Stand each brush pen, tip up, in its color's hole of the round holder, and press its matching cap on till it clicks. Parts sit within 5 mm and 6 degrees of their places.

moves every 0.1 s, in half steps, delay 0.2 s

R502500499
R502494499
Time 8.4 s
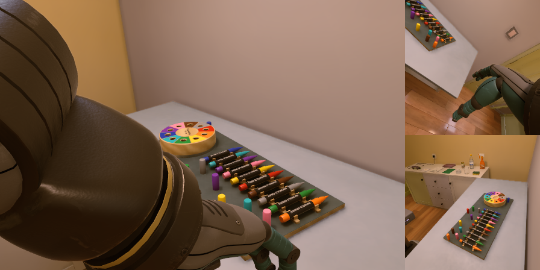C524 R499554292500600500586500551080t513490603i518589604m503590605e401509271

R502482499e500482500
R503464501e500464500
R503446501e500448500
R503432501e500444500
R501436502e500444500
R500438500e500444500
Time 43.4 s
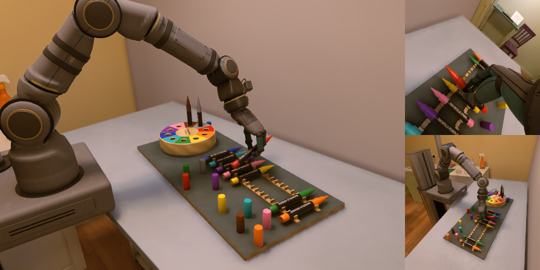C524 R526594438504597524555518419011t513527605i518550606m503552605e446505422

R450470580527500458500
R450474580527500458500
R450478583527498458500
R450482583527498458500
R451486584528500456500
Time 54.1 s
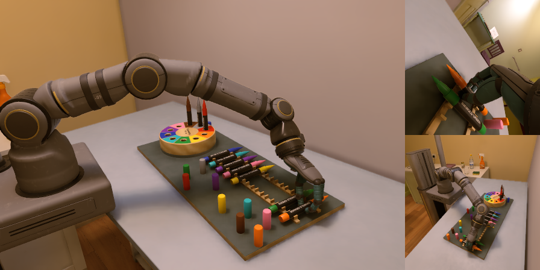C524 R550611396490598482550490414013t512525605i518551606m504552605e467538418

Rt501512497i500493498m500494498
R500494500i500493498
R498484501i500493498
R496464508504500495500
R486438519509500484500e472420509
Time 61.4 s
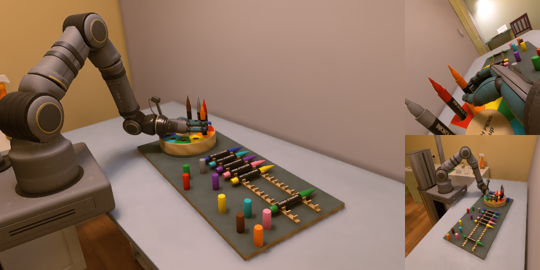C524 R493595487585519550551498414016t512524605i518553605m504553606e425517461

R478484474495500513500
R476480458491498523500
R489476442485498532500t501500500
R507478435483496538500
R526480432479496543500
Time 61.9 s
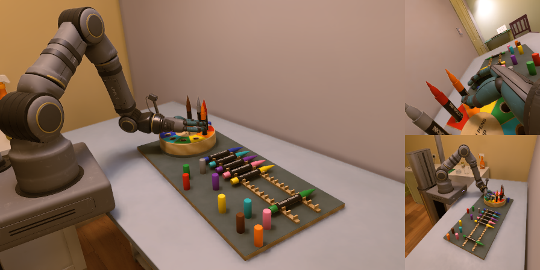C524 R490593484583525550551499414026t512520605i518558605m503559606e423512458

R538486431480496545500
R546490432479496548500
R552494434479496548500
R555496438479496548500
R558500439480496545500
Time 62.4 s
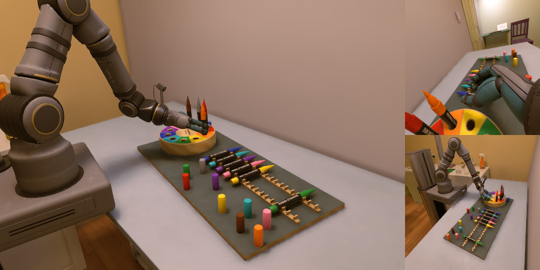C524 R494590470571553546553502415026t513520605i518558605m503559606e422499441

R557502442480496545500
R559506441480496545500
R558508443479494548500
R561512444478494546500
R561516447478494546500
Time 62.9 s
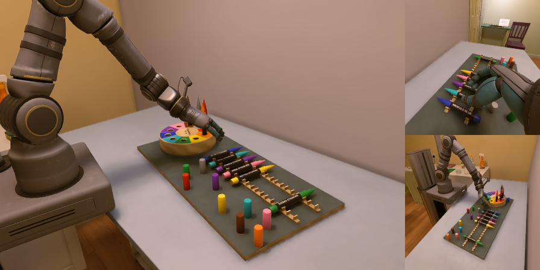C524 R504591458549579538553508416026t513520605i518558605m503559606e424495432

R559520448478494546500
R559526448479494548500
R557530449481494547500
R557536452481494547500
R553540454481496547500
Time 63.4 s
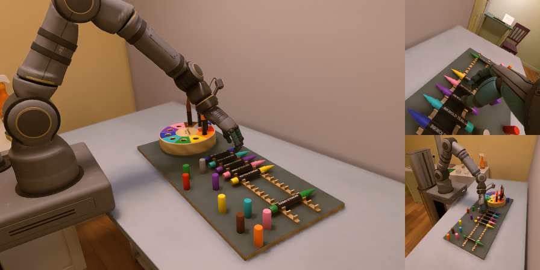C524 R515595448523594527553511416026t513520605i518558605m503559606e436499429

R550546459481496547500
R543550464482496544500
R531546474484496537500
R520536484487496528500
R510522493
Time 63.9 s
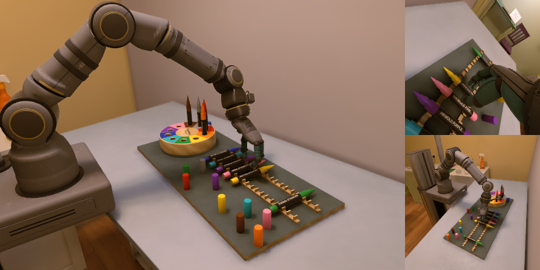C524 R525604437487598513550518415026t513520605i518558605m503559606e453513427

R505510497
hold
hold
hold
hold
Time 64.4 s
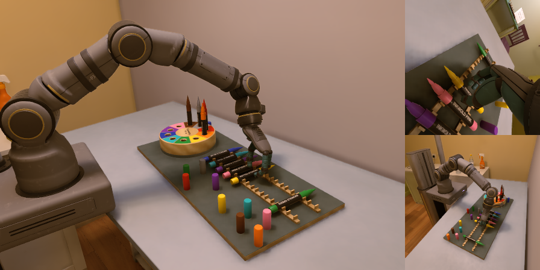C524 R527608435475597507550519415026t513520605i518558605m503559606e459522427

hold
hold
R497500499
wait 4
R500510500t500506500i500496500m500494500
R501520502
R503520501t500506500i500495500m500494500
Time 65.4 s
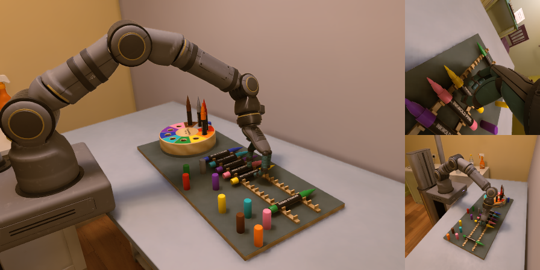C524 R527609435475597507550519415026t513520605i518558605m503559606e458521427

Rt500505499i500495500m500494499
Rt500505499i500495500m500494499
R499502498t500501500i500495500m500499500
Rt500502499i500499499m500499499
Rt500507498i500497499m500498499
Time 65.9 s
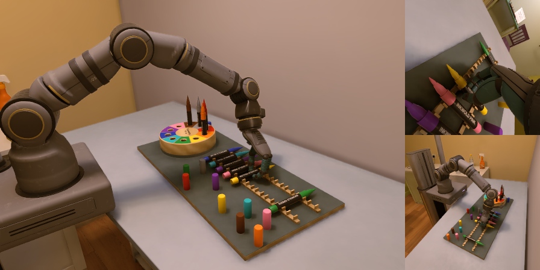C524 R527611435475597507550519415013t513526605i518552606m503551606e459523428

Rt501511497i499495498m500496499
Rt501512497i499494498m500496499
hold
Ri500494498
R500496500
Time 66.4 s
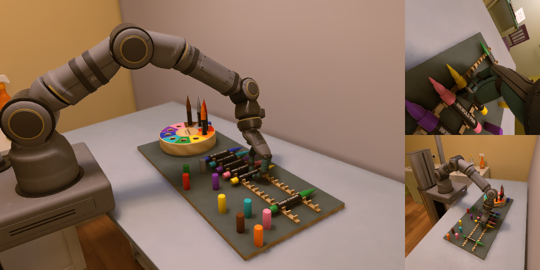C524 R527611435475597507550519415011t513527604i517551605m503551606e459523428

R500486500
R497470502503502493500
R493450504508502483500
R485434510513504472500
R477428516519504463500
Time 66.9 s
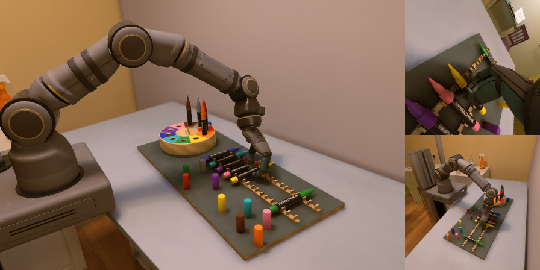C524 R527609435477597508550519415011t513527604i518551605m503551606e459522427

R468432524521504459500
R461438531521504457500
R455444538521504457500
R453452544522504454500
R449458546522506454500
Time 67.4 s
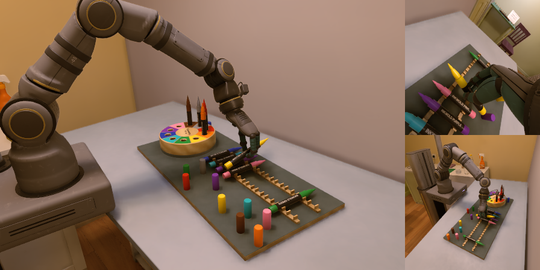C524 R523596440503598520552516416011t513527604i518551605m503552606e446506425

R447464550522506454500
R446468552521506457500
R446474552521504457500
R444478553523504455500
R445482554522506454500
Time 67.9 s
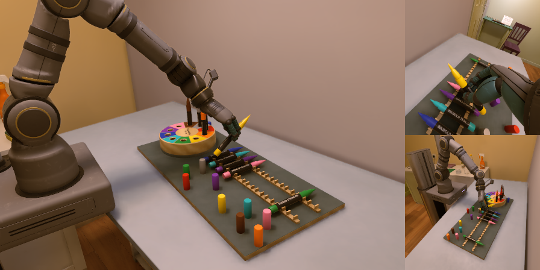C524 R513587450534588533553511416011t513527604i518551605m503552606e430495426

R444484557522506454500
R444486557523506453500
R446486559523504453500
R446488559523504453500t500510497m500495498
R444492560523504453500
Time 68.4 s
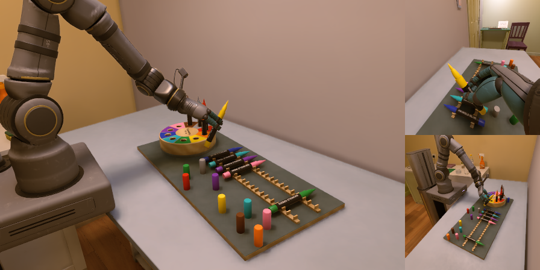C524 R503584461560568542553506415011t513527604i518551605m503551606e421493429

R446496559525504454500
R446500559523504455500
R447506558523504455500
R454510550519504460500
R465514538516502467500
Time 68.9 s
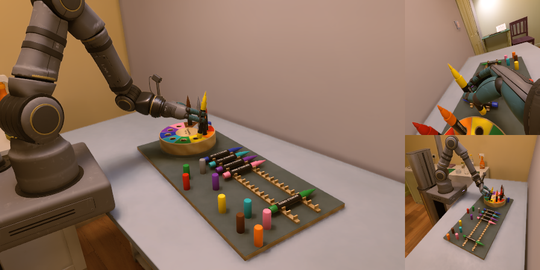C524 R492581473579538549552502415011t513527604i518551605m503551606e421497438

R479514522511502478500
hold
R497504502
hold
hold
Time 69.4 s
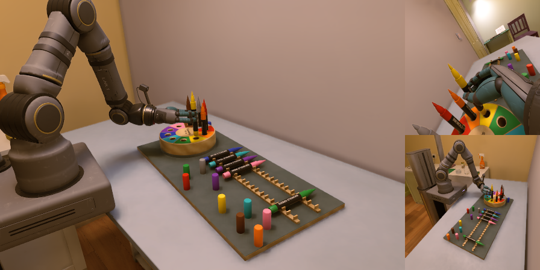C524 R486583480585518550551500414011t513527604i518551605m503551606e422505451

R502500499
R501502497496498501500
R502504496492498503500
R502508496492498503500
R502512499
R502514499
R502516499
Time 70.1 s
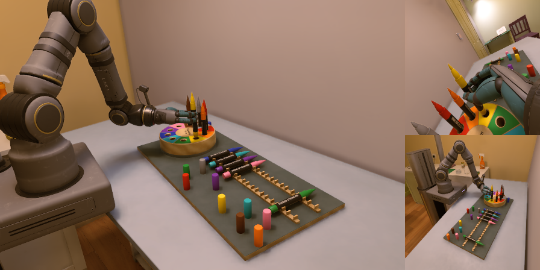C524 R486584479584520550551498414011t513527604i518551605m503551606e423505451

R502514499
R502514499
R502514499
R502514499
R501516497
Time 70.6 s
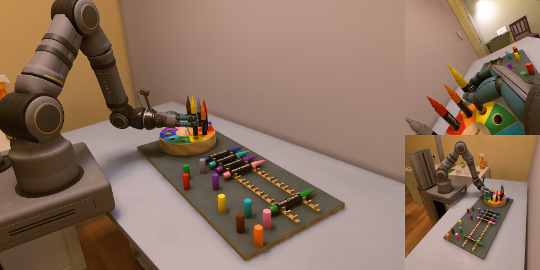C524 R486587479584521550551498414011t513527604i518551605m503551606e423507453

R501516497
R502516499
R502514499
R502514499
R500514500
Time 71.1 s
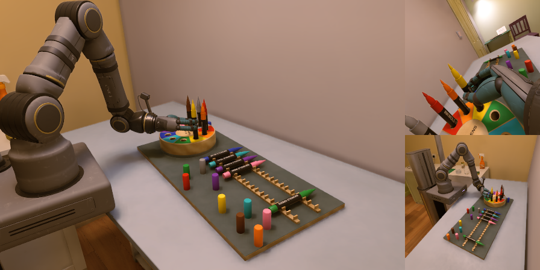C524 R486590479584521550551498414011t513527604i518551605m503551606e424510455

R500514500
R502514499
R502510499
hold
hold
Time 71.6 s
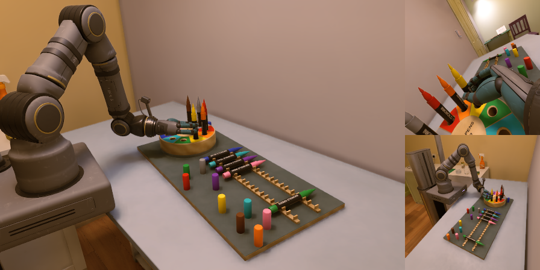C524 R486593480584521550552498414011t513527604i518551605m503551606e425512457

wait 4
R503500498
hold
hold
R501500497
hold
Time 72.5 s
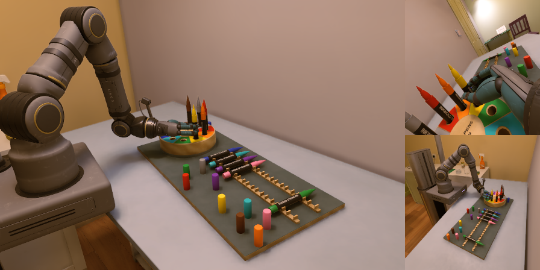C524 R487594479584521550552498414011t513527604i518551605m503551605e425513457

hold
R502502499t500508498i499496499m501496499
R502504499t500503499i500498499m500499499
R502506499t500499500i500501500m500501500
Rt500499500i500501500
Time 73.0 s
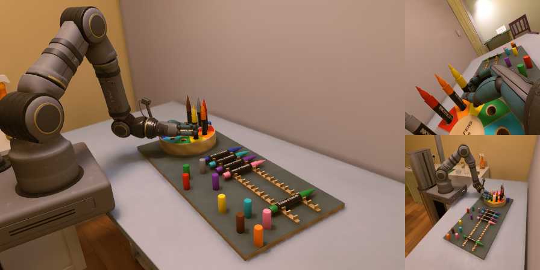C524 R486594479584521550552498414011t513527605i518552605m503551606e425513457

Rt500498500i500502500m500502500
Rt500498500i500503500m500503500
R495494496t500494500i500506500m500506500
R489488491498500504500t500495500i500505500
R481476479493500512500
